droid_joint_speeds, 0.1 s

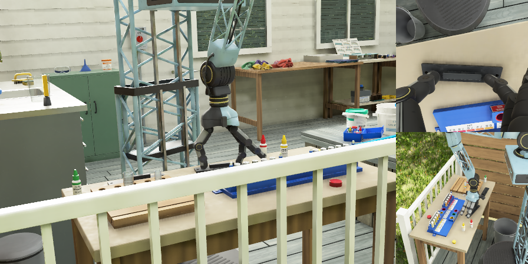R joints 17 81 -5 125 -12 -26 -65, 374 -132 30, 0 1 -100, 53 85 1, 90, tips 0 -58 176, 30 123 158, 0 56 178, -30 125 157. Torso joints 881. Camera 1372 -1140 432, -72 66 -21, 68 73 -5

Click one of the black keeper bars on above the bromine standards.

[0.00, 0.00, 0.00, 0.00, 0.00, 0.00, 0.00, 0.42, 0.000, 0.031, -0.001, 0.000, 0.000, 0.000, 0.000, -0.023, -0.003, 0.000, 0.000, 0.000, 0.000]
